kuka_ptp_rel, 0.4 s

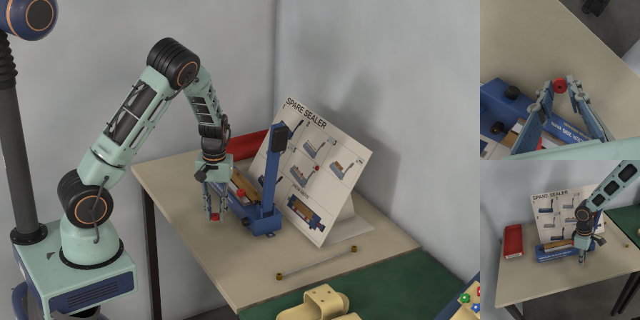R joints 5 35 31 116 -30 37 -4, 439 148 841, 0 0 -100, -76 65 0, 25. Torso joints 331. Camera -348 -1347 1979, 44 75 -50, 87 -50 0

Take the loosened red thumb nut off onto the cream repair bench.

PTP_REL {A1 -2.67, A2 1.66, A3 -3.56, A4 0.12, A5 0.44, A6 -2.88, A7 7.96}
GRIP(0.4)
